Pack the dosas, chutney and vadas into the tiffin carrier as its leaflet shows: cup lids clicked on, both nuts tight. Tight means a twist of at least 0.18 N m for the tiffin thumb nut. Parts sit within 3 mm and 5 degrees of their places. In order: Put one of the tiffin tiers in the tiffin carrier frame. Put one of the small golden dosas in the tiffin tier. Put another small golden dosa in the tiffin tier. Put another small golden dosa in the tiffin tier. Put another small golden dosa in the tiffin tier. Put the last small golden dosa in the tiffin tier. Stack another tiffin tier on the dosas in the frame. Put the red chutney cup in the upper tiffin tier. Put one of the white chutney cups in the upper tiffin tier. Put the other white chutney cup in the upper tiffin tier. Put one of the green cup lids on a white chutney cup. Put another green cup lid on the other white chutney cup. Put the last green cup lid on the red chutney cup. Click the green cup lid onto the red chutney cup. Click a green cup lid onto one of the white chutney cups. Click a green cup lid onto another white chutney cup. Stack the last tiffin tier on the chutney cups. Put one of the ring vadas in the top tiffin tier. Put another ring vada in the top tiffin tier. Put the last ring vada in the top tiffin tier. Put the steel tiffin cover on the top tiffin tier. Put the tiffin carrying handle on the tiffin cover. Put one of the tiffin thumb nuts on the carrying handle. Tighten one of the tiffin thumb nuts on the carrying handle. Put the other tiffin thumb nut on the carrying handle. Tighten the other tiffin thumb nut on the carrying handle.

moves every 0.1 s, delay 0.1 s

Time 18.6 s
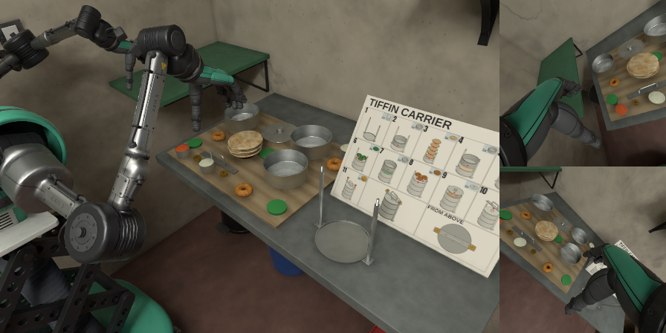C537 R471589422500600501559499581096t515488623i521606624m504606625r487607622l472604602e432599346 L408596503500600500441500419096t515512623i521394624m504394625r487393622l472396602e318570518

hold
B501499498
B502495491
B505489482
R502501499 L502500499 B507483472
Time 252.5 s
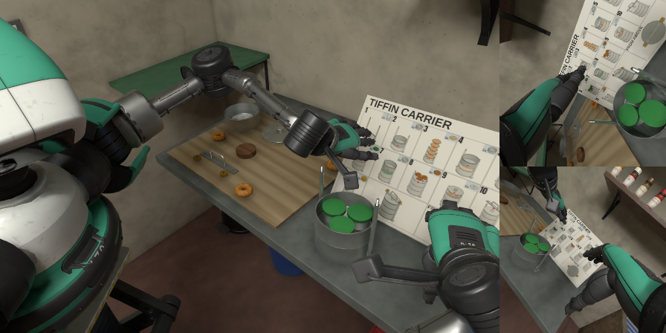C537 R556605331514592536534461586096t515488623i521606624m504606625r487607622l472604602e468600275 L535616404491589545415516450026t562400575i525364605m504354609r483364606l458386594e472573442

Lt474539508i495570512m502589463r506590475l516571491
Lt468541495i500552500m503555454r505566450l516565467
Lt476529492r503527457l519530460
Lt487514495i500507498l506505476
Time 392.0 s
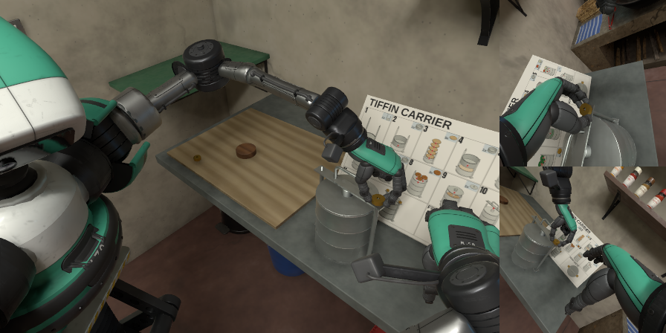C537 R556606331514592536534461586096t515488623i521606624m504606625r487607622l472604602e468600276 L553624382504600500406503534019t515470624i525436625m506437625r490458556l478458551e467571448

L500499500499501500500t501500500i500499500m500499500r500501501l500501501
L499500500499478500500t501501500i500498500m500498500
L499500500500461500500t501501500i500497500m500498500e508495490
L499500500500450500500t501502500i500497500m500498500
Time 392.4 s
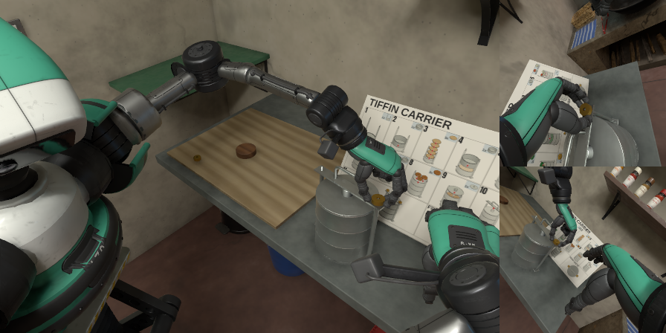C537 R556605331514592536534461586096t515488623i521606624m504606625r487607622l472604602e468600275 L553624382504600499404504526023t515472624i525433626m506434626r490459557l478459552e466572449

L500500499500445500500t500503500i500496500m500497500
L500500499501442499500i500498500e526488457
L501499499501441499500i499500500r500501502l501500502
L501498499501441499500r500501506l500500503e524491445
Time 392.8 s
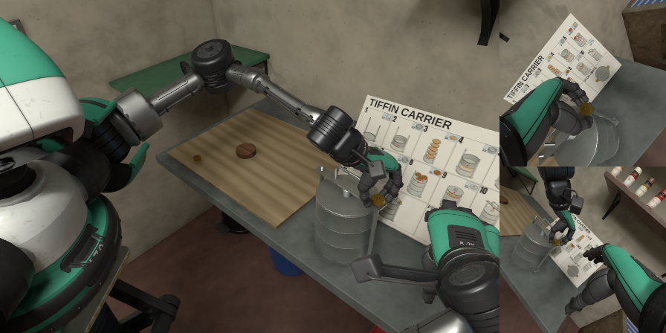C537 R556606331514592536534461586096t515488623i521606624m504606625r487607622l472604602e468600276 L553624382503600501412503452029t516474624i525430626m506431626r490459557l478459552e474569438

L500499499501441500500t499498500i499502500m500503499r500501509l501501507
L500498499501441500500t499495500i500506500m500507499e520505439
L500499498501442500500e515510438
L499500498501459500500t500499500i500503500m500501500
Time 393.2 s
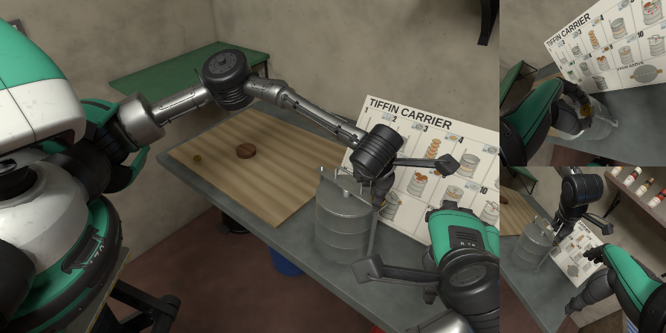C537 R556606331514592536534461586096t515488623i521606624m504606625r487607622l472604602e468600275 L553624382501600503476503403024t514473625i524434626m506436625r490460566l479461559e483568416

Lt502490497i499503498m500503498r500499499
L499500500500496500500t503479493i498509496m499509495r500500497l500500497
Lt504474490i498513495m499513494
Lt504472488i498515495m499514494r500500497
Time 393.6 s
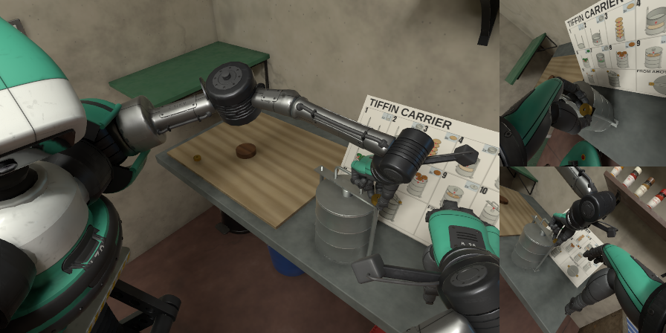C537 R556606331514592536534461586096t515488623i521606624m504606625r487607622l472604602e468600275 L553624382500600504502504400019t514470624i524435625m506437624r491460564l479460558e485571405

L499498501500501500500t504470487i498516495r500500497l501499498
L499498501500518501500t504471488r500500497l501499498
Re500499500 L499499502500540501500t503473489i497515495r500500497l500499498e490484540
L499499502500555500500t502475490i497514495m500512495r500500497l500500498
